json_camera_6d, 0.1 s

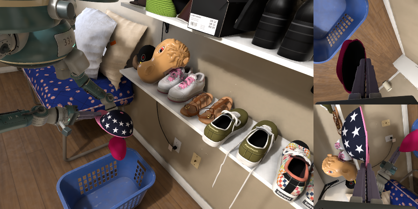R -256 46 868, 71 2 70, -55 65 53, 1. L -191 183 1112, 34 93 10, 94 -33 -12, 1. Camera 1421, 12 -83 -55
{"right": {"position": [-0.256, 0.046, 0.868], "rotation": [0.444, 0.760, -0.475, -0.547, 0.649, 0.529], "gripper": 0.001}, "left": {"position": [-0.191, 0.183, 1.112], "rotation": [0.077, -0.134, 0.988, 0.936, -0.331, -0.118], "gripper": 0.001}}

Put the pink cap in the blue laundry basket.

{"right": {"position": [-0.256, 0.046, 0.868], "rotation": [0.446, 0.758, -0.475, -0.546, 0.651, 0.527], "gripper": 0.000}, "left": {"position": [-0.192, 0.184, 1.113], "rotation": [0.076, -0.131, 0.988, 0.937, -0.330, -0.116], "gripper": 0.000}}
